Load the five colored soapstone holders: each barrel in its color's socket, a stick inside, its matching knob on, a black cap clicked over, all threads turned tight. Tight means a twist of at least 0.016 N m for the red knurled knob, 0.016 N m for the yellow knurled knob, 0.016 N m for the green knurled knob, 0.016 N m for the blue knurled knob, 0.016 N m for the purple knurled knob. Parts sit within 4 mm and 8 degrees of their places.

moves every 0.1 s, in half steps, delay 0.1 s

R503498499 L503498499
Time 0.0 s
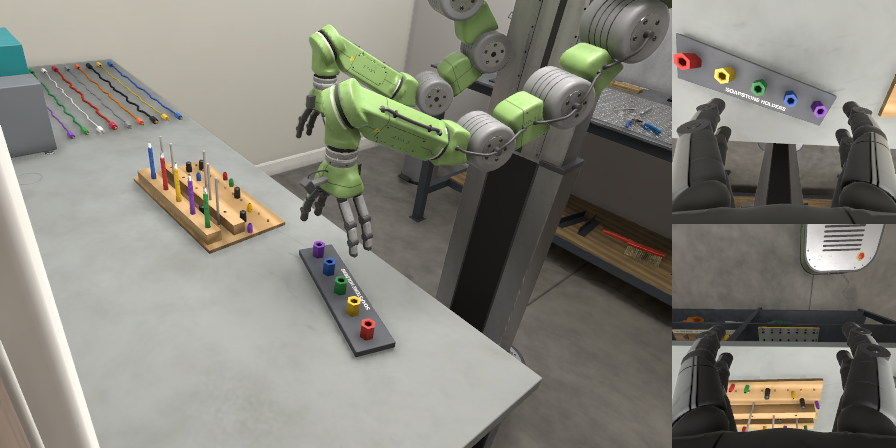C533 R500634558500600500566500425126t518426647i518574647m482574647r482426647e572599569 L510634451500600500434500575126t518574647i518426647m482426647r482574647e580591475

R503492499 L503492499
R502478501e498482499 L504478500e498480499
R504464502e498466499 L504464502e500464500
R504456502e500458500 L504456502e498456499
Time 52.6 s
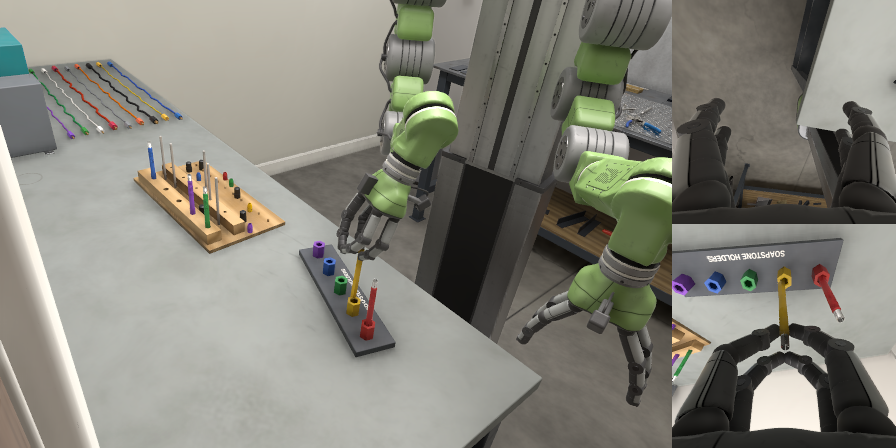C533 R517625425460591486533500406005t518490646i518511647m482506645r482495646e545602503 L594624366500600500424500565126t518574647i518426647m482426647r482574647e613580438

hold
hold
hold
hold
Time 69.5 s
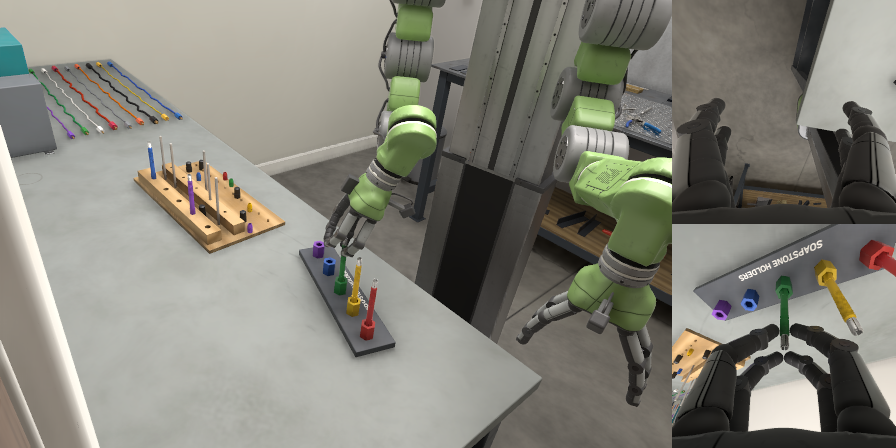C533 R511634440458591498505500400012t518487646i518515646m482508646r482491646e544606513 L594624366500600500424500565126t518574647i518426647m482426647r482574647e613580438

Ri500502500
Rm500505501
Rr500498500
R501498503
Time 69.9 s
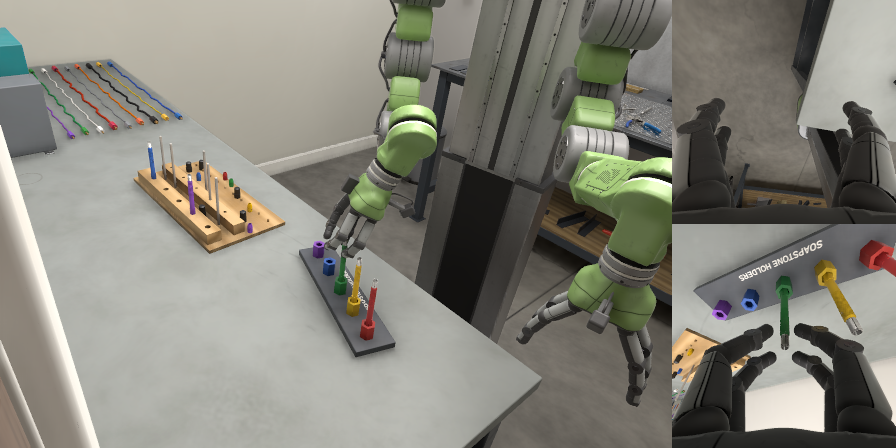C533 R511634440458591498505500400022t518481647i518519647m482518646r482482646e544606513 L594624366500600500424500565126t518574647i518426647m482426647r482574647e613580438

R501488503
R501474503
R501462503
R501458503
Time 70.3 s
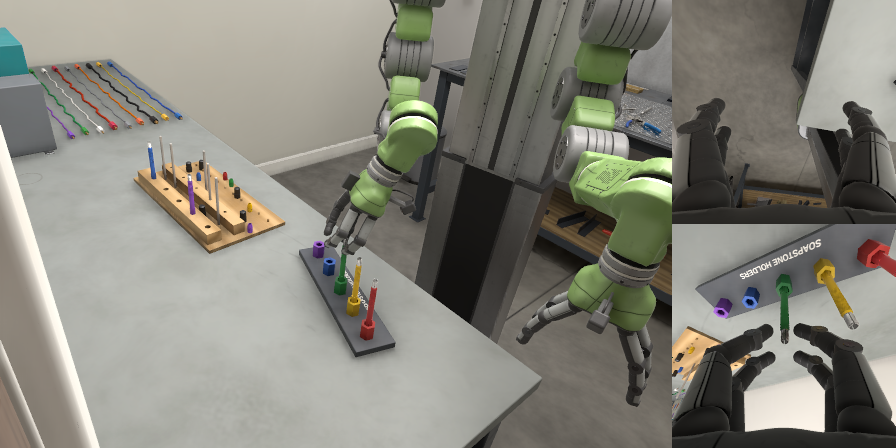C533 R511631440458591498505500400022t518481647i518519647m482519647r482481646e544605512 L594624366500600500424500565126t518574647i518426647m482426647r482574647e613580438

R487464513
R470472526500498500500
R451482539500496500500
R436488551500496500500
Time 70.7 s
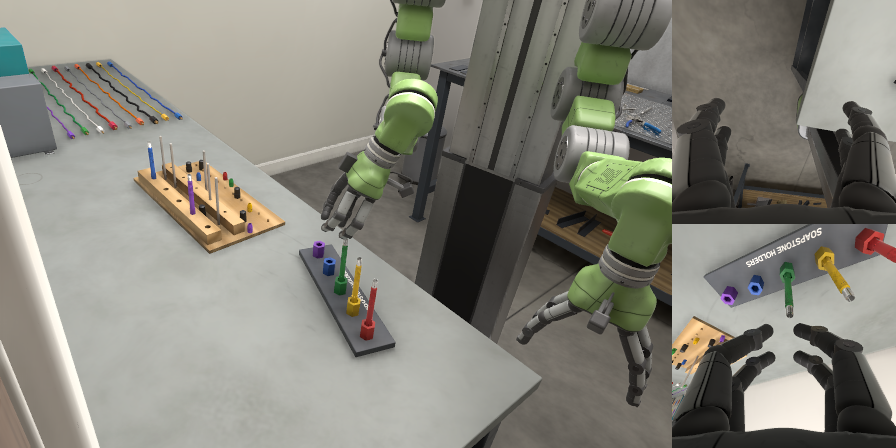C533 R508623443458591498505500400022t518481647i518519647m482519647r482481646e544603512 L594624366500600500424500565126t518574647i518426647m482426647r482574647e613580438

R425492560501496498500
R420496567501494498500
R416498569500494500500
R415498568500494500500
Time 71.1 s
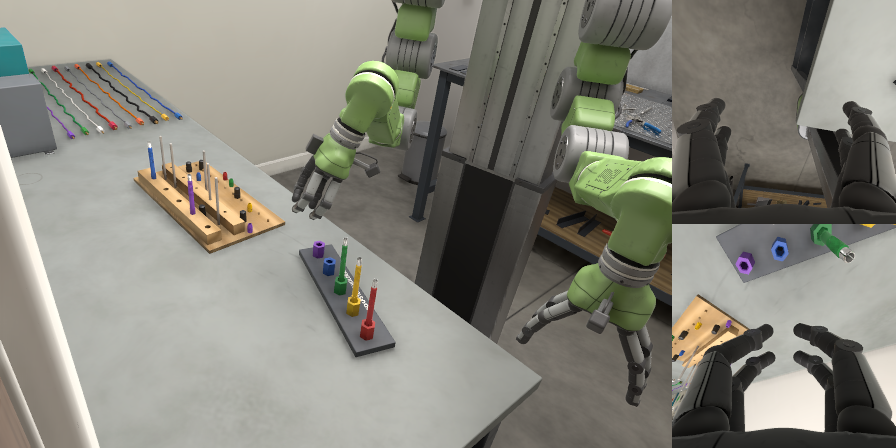C533 R492622455460591496509500400022t518481647i518519647m482519647r482481646e542604519 L594624366500600500424500565126t518574647i518426647m482426647r482574647e613580438

R414498569501494498500
R414498569501494498500
R411498570500494500500
R412498568502494501500
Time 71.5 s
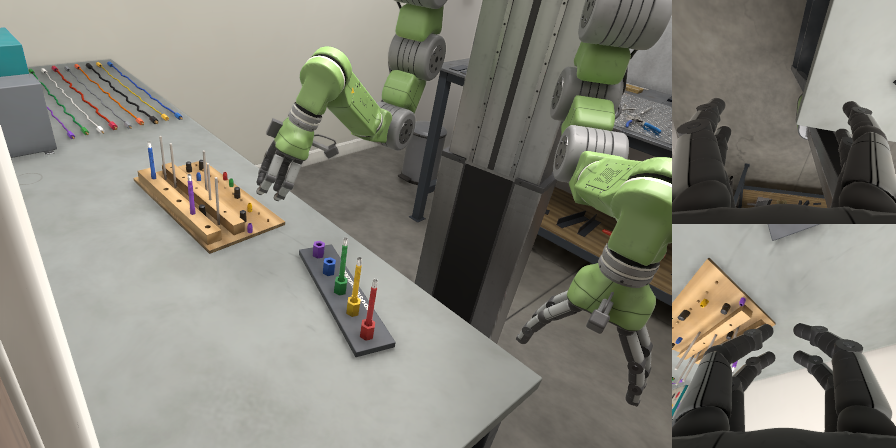C533 R473622470462592494514500401022t518481647i518519647m482519647r482481646e540605523 L594624366500600500424500565126t518574647i518426647m482426647r482574647e613580438

R414498569502494501500
R413498571500494500500
R414498569501494498500
R414498569501494498500
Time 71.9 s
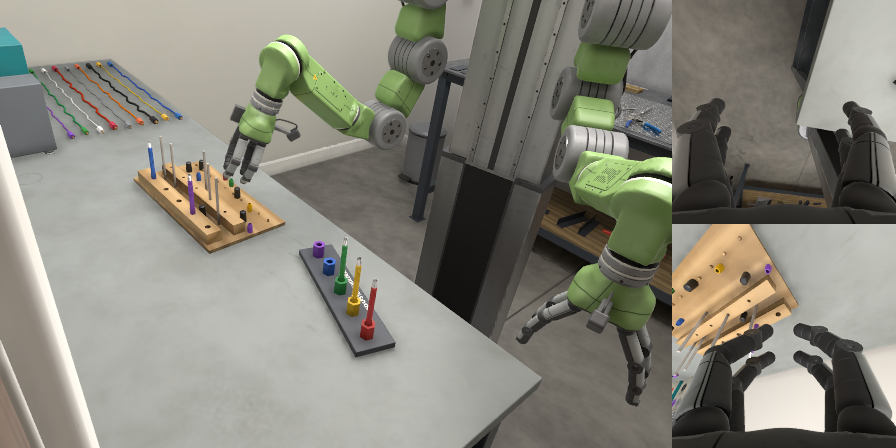C533 R454621485462592492520499402022t518481647i518519647m482519647r482481646e533605523 L594624366500600500424500565126t518574647i518426647m482426647r482574647e613580438

R412498568502492501500
R414498569502492501500
R414498569501494498500
R415498568501494498500
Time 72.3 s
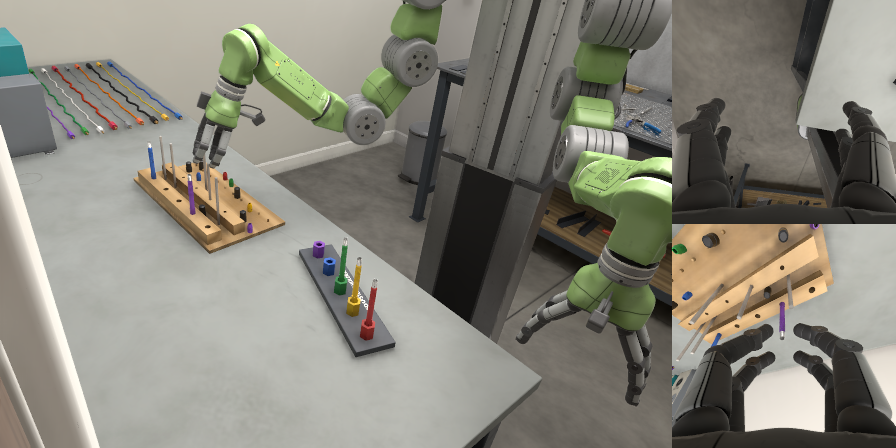C533 R434621500464593490525500403022t518481647i518519647m482519647r482481646e521603523 L594624366500600500424500565126t518574647i518426647m482426647r482574647e613580438

R412498568502494501500
R412496568502494501500
R416496566500494500500
R417498564501494498500
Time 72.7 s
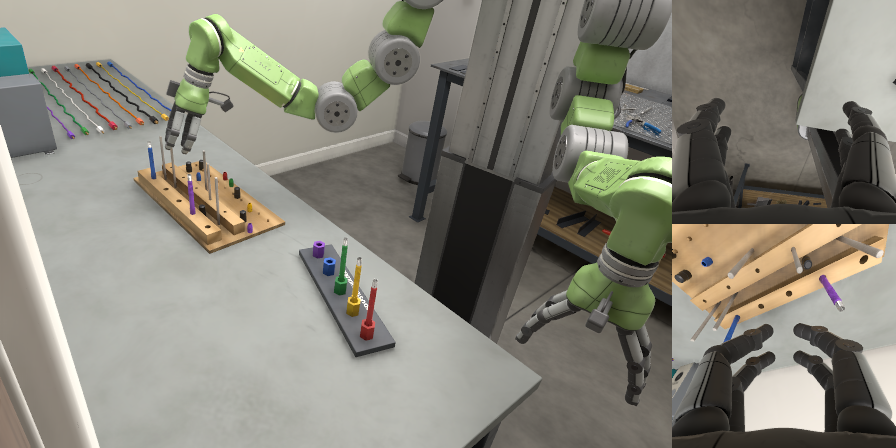C533 R415621515466593489530500405022t518481647i518519647m482519647r482481646e505597527 L594624366500600500424500565126t518574647i518426647m482426647r482574647e613580438

R421500562501494498500e437450525 Le498502499
R426502558502494501500
R438506547502496501500
R452510538
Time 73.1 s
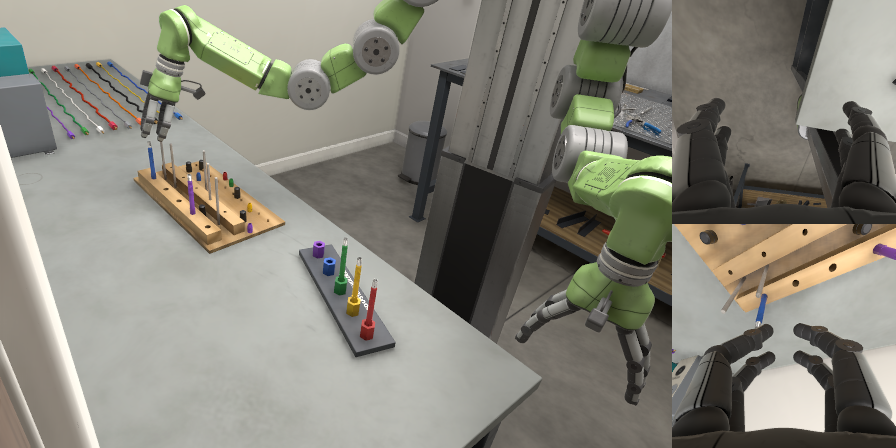C533 R397622529468594488535500406022t518481647i518519647m482519647r482481646e491586533 L594624366500600500424500565126t518574647i518426647m482426647r482574647e613580438

R470512523502498501500
R487514508
R498510499
R502502497499500502500
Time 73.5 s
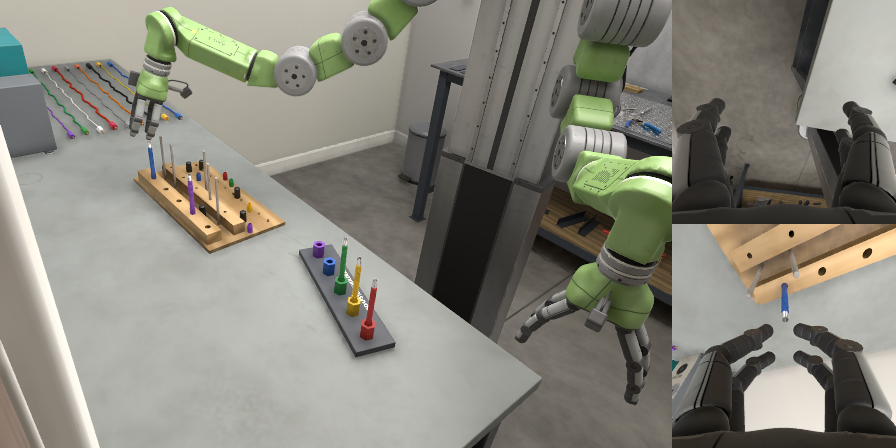C533 R389625535469594488536500407022t518481647i518519647m482519647r482481646e485581536 L594624366500600500424500565126t518574647i518426647m482426647r482574647e613580438

hold
hold
hold
hold
hold
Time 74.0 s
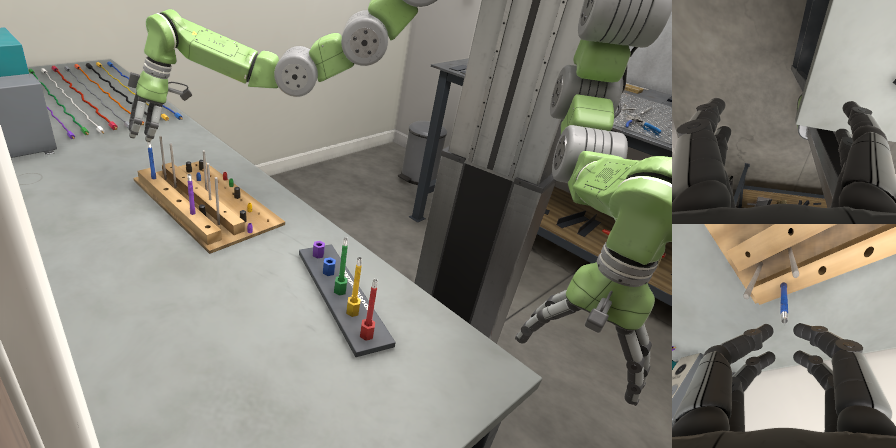C533 R389626534468594487536500407022t518481647i518519647m482519647r482481646e485581536 L594624366500600500424500565126t518574647i518426647m482426647r482574647e613580438

hold
hold
R507496497
hold
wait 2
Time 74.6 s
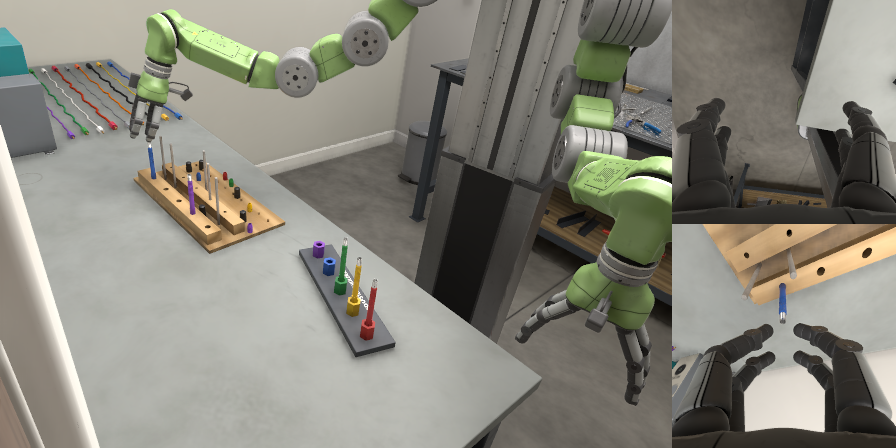C533 R390626534468594487536500407022t518481647i518519647m482519647r482481646e485582536 L594624366500600500424500565126t518574647i518426647m482426647r482574647e613580438

R503508499
R503522499
R503532499
R503534499t500503500i500497500m500496500r500502500
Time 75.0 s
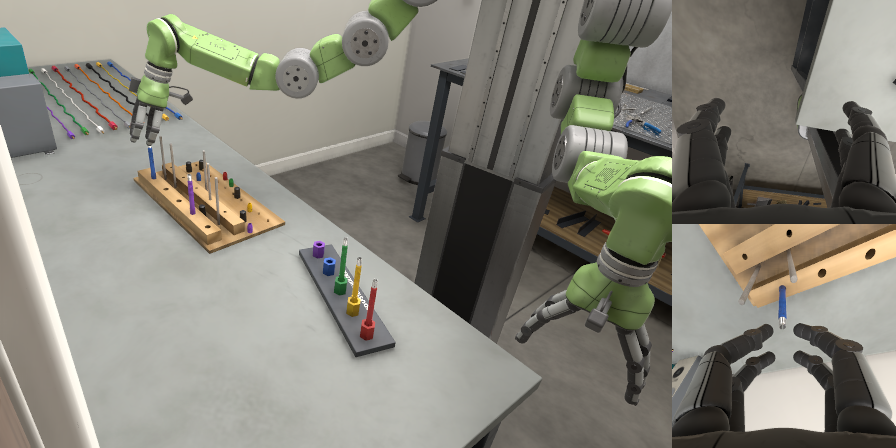C533 R389629534468594487536500407022t518481647i518519647m482519647r482481646e485582535 L594624366500600500424500565126t518574647i518426647m482426647r482574647e613580438

R503528499t500505500i500495500m500494500r500504500
R503522502t500505500i500495500r500504500
R503510502t500505500i500495500m500494500r500505500
Rt500505500i500495500m500494500r500505500
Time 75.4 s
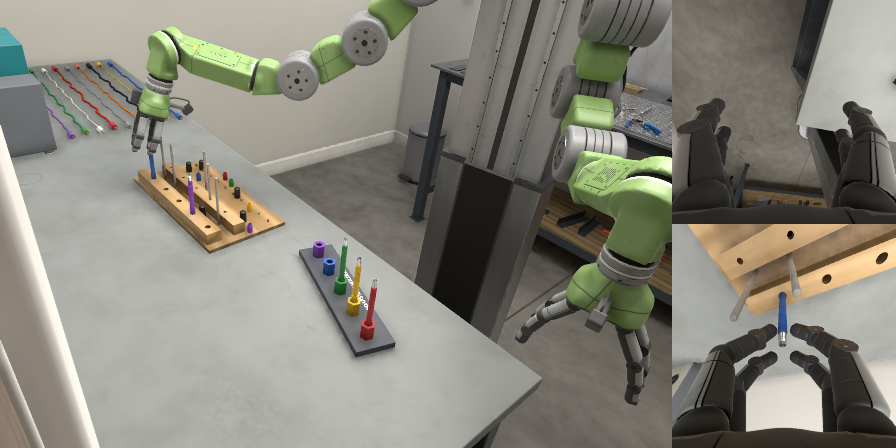C533 R389635534468594487536500407012t518486647i518514647m482514647r482484646e486584535 L594624366500600500424500565126t518574647i518426647m482426647r482574647e613580438

Rt500505500i500495500m500494500r500505500
R503498499t500501500i500499500m500494500r500505500
Rm500494499r500505500
R503498499r500505500
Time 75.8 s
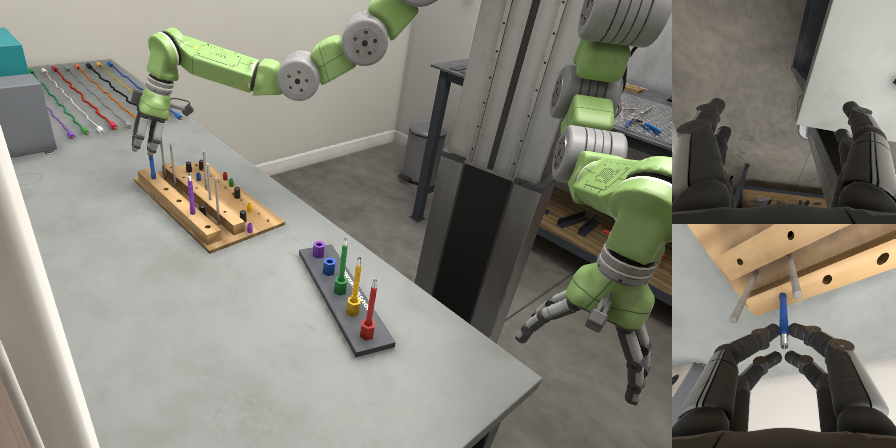C533 R389635534468594487536500407008t518488647i518513647m482507647r482490647e486584535 L594624366500600500424500565126t518574647i518426647m482426647r482574647e613580438

Rr500505500
Rt500504498i500495498m500496498r500503498
R503496499t500508497i500490496m500491496r500508496
R503484499t500510496i500486494m500487494r500511494
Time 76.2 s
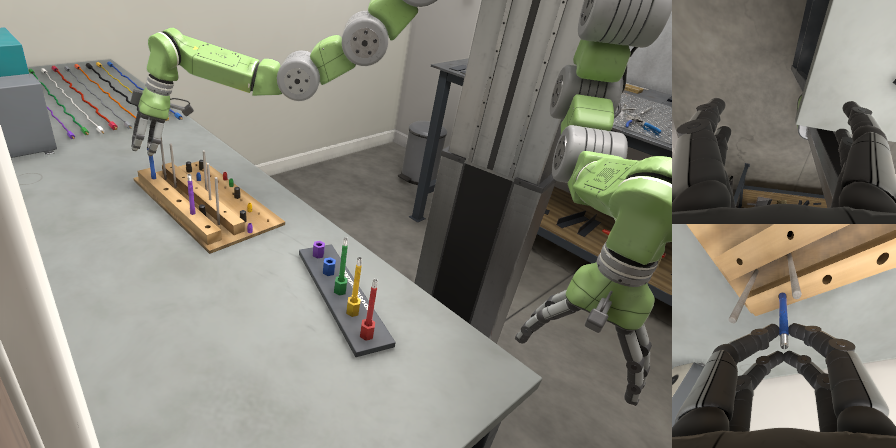C533 R389635534468594487536500407008t518489647i518512647m482505647r482492647e486584535 L594624366500600500424500565126t518574647i518426647m482426647r482574647e613580438

R502466501
R503440502t500508497
R504420501
R503408499
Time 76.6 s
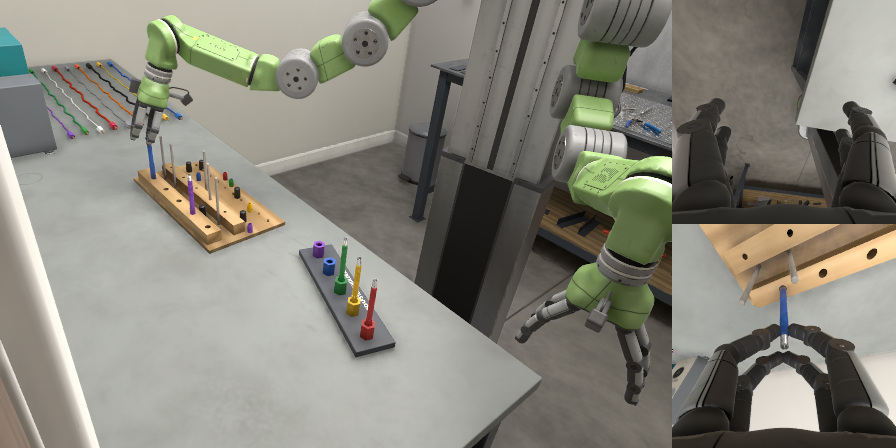C533 R389626534468594487536500407006t518490647i518512647m482504646r482493646e486583536 L594624366500600500424500565126t518574647i518426647m482426647r482574647e613580438

R504404498
R511406491
R524412480
R543428462
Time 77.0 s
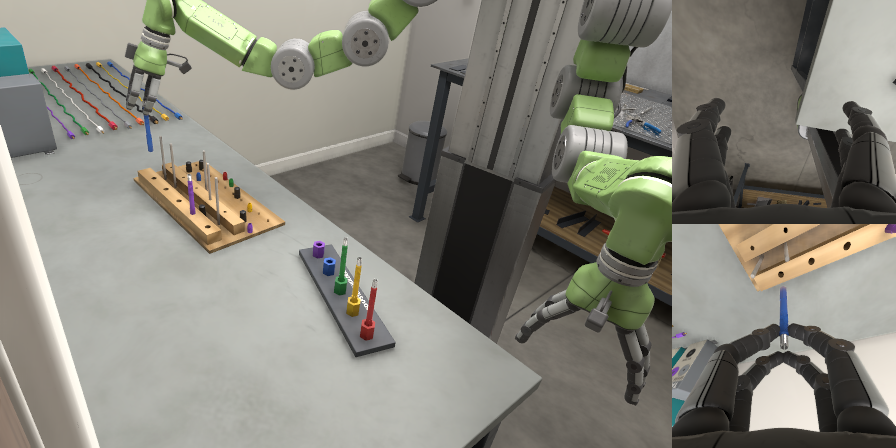C533 R391606533467594487536500407006t518490647i518511647m482504646r482493646e483577535 L594624366500600500424500565126t518574647i518426647m482426647r482574647e613580438

R559444446
R572468433
R580484426
R581498424501500498500
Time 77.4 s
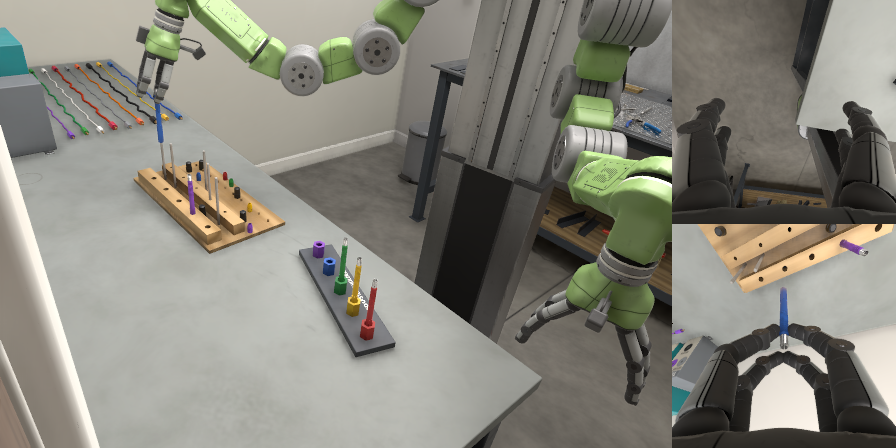C533 R404597520467594487536500407006t518490647i518511647m482504646r482493646e488579530 L594624366500600500424500565126t518574647i518426647m482426647r482574647e613580438

R582506423
R582508423
R582508423499502497500
R584510424
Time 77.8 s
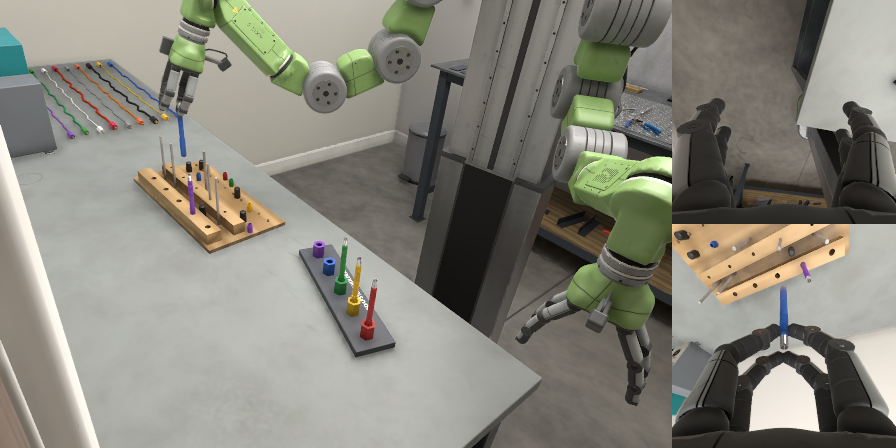C533 R421597504467594488536501407006t518490647i518511647m482504646r482493646e500585523 L594624366500600500424500565126t518574647i518426647m482426647r482574647e613580438

R587510426
R587508429
R588508432
R588510435
